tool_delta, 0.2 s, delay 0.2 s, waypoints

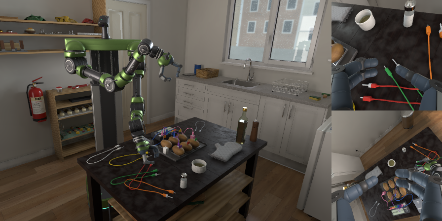R 52 227 1215, 44 85 -27, -88 36 -31, 34, tips 0 -26 129, 12 25 130, -12 25 131. L -41 698 1142, 66 76 0, -35 30 -89, 34, tips 0 26 129, 12 -25 130, -12 -25 130. Base. Camera 1549, 1 32 95, 100 -2 0

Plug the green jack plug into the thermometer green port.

R500499500499499499499t500500500i500500500m500500500 L482509516500500500499t500500500i500500500m500500500 B500500500
